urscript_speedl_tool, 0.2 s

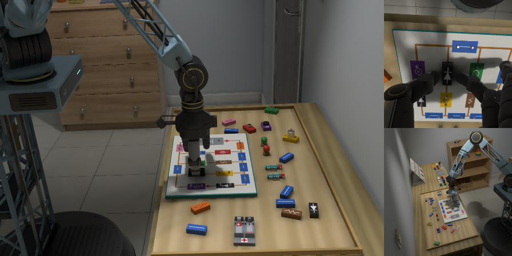R -25 650 1108, 0 100 1, 3 -1 100, 28, tips 0 -27 176, 30 103 173, 0 24 178, -30 110 169. Base. Camera 708, -2 43 90, 100 6 0

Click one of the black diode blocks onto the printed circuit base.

speedl(in_tool([-0.001, 0.058, -0.038, -0.15, 0.00, 0.00]), a=5)
rq_move(200)
set_thumb([0.000, 0.000, 0.000])
set_index([0.000, 0.034, -0.023])
set_middle([0.000, 0.000, 0.000])
set_ring([0.000, 0.038, -0.031])
set_base([0.000, 0.000, 0.00])
